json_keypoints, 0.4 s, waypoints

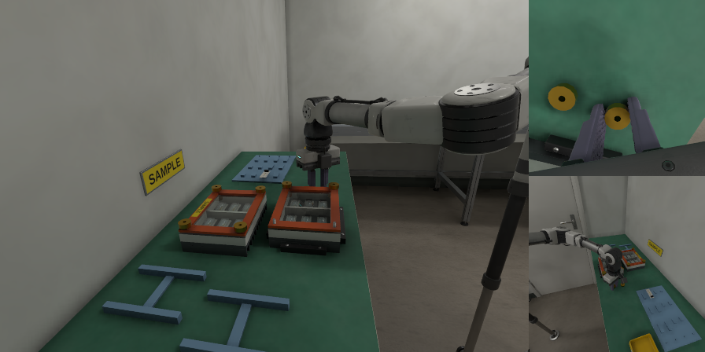R 719 -147 13, 0 1 -100, -95 -32 0, 25. Base. Camera 865 578 346, 0 -93 -36, -100 2 -6
{"arm": {"points": [718.8, -148.1, 132.9, 740.0, -139.7, 13.0, 697.0, -154.0, 12.9]}, "base": [0.0, 0.0, 0.000]}

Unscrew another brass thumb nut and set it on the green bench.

{"arm": {"points": [723.5, -145.2, 202.2, 749.6, -156.0, 82.2, 697.5, -132.8, 82.3]}, "base": [0.2, 0.0, 0.000]}
